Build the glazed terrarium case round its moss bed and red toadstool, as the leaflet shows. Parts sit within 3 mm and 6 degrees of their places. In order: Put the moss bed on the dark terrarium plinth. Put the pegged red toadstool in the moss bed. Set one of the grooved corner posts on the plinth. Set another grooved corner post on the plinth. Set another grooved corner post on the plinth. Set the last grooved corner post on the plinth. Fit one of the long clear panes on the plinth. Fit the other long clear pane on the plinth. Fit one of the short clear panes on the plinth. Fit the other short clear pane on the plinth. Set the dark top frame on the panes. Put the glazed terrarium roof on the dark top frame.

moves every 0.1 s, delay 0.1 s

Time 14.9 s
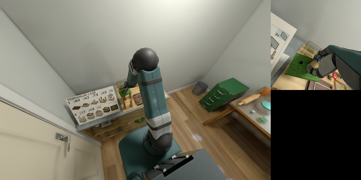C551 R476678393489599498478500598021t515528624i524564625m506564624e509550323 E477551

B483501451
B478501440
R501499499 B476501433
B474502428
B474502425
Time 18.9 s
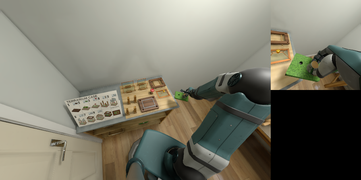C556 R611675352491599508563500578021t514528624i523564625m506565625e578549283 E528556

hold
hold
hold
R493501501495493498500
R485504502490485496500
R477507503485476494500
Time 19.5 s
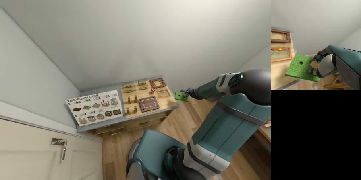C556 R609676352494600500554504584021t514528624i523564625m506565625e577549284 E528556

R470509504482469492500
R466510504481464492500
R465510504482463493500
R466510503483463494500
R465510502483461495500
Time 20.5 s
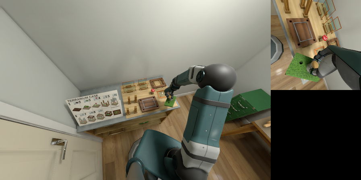C556 R577687352547583470440556558021t515528624i523564625m506565625e562558299 E528556

R467510499486461501500
R468510500486461502500
R469510499486460503500
R470510498486460504500
R470509498486461505500
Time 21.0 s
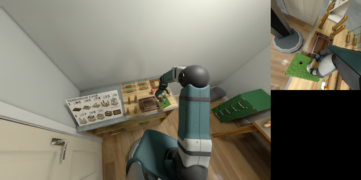C556 R559693352560580492421558481021t515528624i523564625m506565625e552567307 E528556

R470509499485461507500
R471509500485461508500
R471509500485462509500
R471509499484462510500
R470509500483463512500
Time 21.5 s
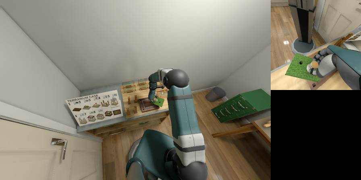C556 R544697353548588506446535423021t515528624i523564625m506565625e540579313 E528556

R470509501483464513500
R472509501484467513500
R475509501485472513500
R483511501489481509500
R491513501494490505500
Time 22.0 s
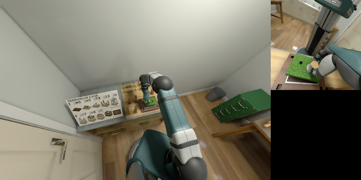C556 R529703353525597500491503400021t515528624i523564625m506565625e531594317 E528556

R497509500
hold
R500500499500500500500
hold
hold
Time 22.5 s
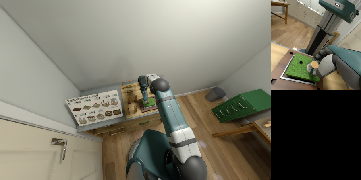C556 R528705353523597499495500400021t515528624i523564625m506565625e531597317 E528556

hold
R500499500
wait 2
R500487500
R500473500
R500460500
R500455500500502498500
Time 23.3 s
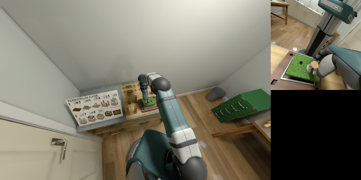C556 R528698353523597499495501400021t515528624i523564625m506565625e531589315 E528556

R499461501499511490500
R497473502499520481500
R496487504499527474500
R496497505500530470500
R496502505500530469500
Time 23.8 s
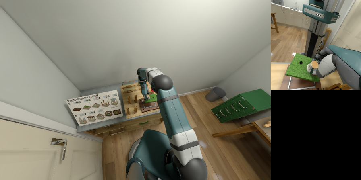C556 R528683354549586487465506407021t515528624i523564625m506564625e530593316 E528556

R497502505500530468500
R499502505501529467500
R500502504501527469500
R500502501501517480500
R500501499501507492500
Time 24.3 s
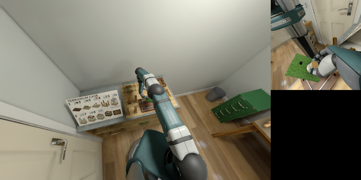C556 R528682355574550455435537434021t515528624i523564625m506564625e529617319 E528556

R499499499500501498500
hold
hold
Ri498488496m501495499
R500500500500499501500
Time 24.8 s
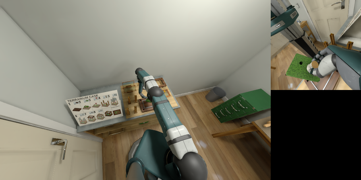C556 R528682355575548453435539435021t515528624i523564625m506564625e529618319 E528556

R500503499500495506500
R500507498500490512500
R500511496500483519500
R501514496500478525500
R502517496499475528500
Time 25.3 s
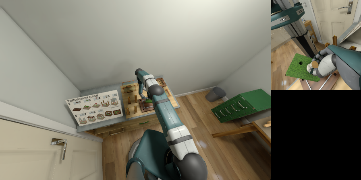C556 R528687354570564467441525424021t514528624i523564625m507565625e529608318 E528556

R503518496499474528500
R503519496500474528500
R503518496500473527500
R503517496500475524500
R503516497501479520500
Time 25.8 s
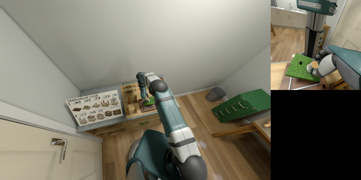C556 R528699353536593494481502402021t514528624i523564625m507565625e530597317 E528556

R502516499501485514500
R501514499500492507500
R500509500
hold
hold
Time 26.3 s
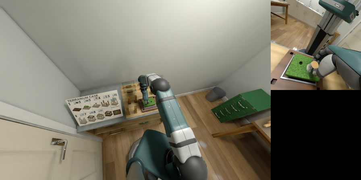C556 R528705353523597499495500400021t514528624i523564625m507565625e531597317 E528556

hold
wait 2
Rt504517495i499488496m500494498
hold
hold
R502500499502501500500
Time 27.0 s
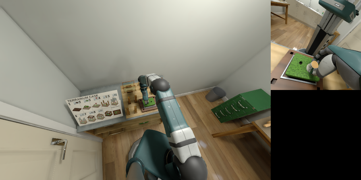C556 R528705353523597499495500400021t515528624i524564625m507565625e531597317 E528556

R503501499503503499500
R502501499
R500502500
R500503500
R500503500
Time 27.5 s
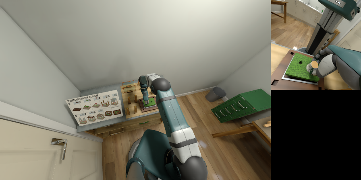C556 R529706353524597501492503400021t516528624i524564625m507565625e531596317 E528556

R500502499501500500500
R500501499
R500501500
R500502500
R501503500499499501500
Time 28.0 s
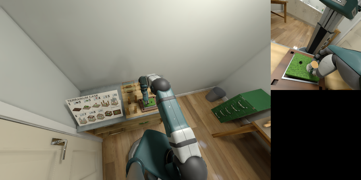C556 R529708353524597502492504400021t516528624i524564625m507565625e531597317 E528556

R502504501499498502500
R503503501499498502500
R502502500
R501501500500499501500
hold
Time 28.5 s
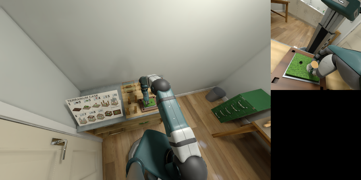C556 R530709353522598501495502400021t516528624i524563625m507564625e532598318 E528556

hold
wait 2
R500499499
R500498500
R500497500
R500497500
